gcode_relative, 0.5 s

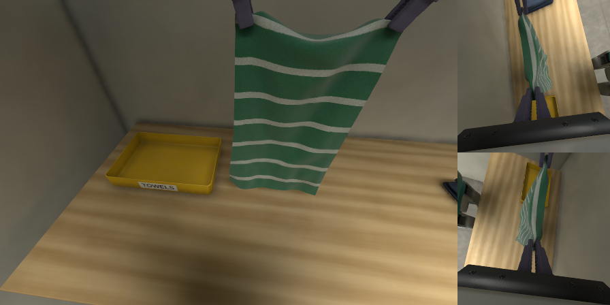R 528 -227 1321, 22 30 -93, 98 -2 22, 8. L 533 17 1321, 21 -31 -93, -97 2 -23, 10. Base. Head 6 45. Camera 151 8 1370, 71 7 -70, 10 -100 0

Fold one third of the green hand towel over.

T1 G91 G1 X91.7 Y-8.1 Z-4.5 A-1.0 B-9.6 C0.0 S8.2
T2 G91 G1 X91.5 Y-6.3 Z-3.9 A0.7 B-9.5 C0.0 S5.0
